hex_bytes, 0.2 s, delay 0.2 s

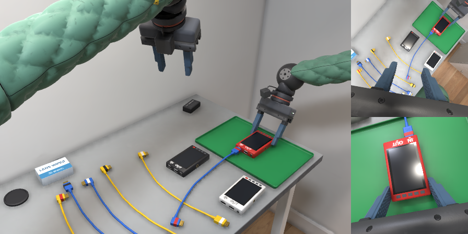R 298 672 968, -36 86 -35, -69 0 72, 71. L 3 319 719, 11 93 35, 95 1 -31, 50. Camera 694, 1 53 85, 100 -1 0

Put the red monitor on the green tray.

8017FD8088008008001AC8007FF8008008008008BE
